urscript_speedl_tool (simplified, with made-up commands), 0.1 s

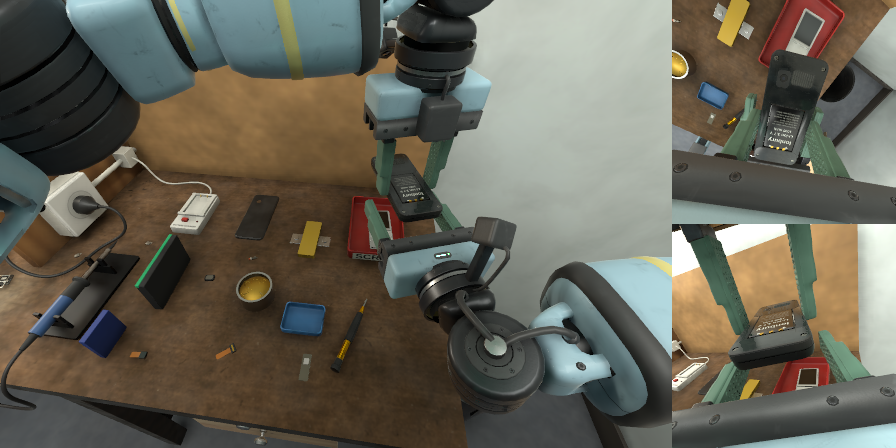R 89 264 298, -21 0 98, 98 0 21, 76. L 89 220 297, 0 100 0, 98 0 21, 52. Base. Head 8 45. Camera 411, 0 71 71, 100 0 0

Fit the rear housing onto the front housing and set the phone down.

right: speedl(in_tool([-0.002, 0.100, -0.012, 0.00, 0.00, 0.00]), a=5)
right: rq_move(78)
left: speedl(in_tool([-0.001, 0.000, -0.017, 0.00, 0.00, 0.00]), a=5)
left: rq_move(158)
set_base([0.000, 0.000, 0.00])
set_head([0.00, 0.00])
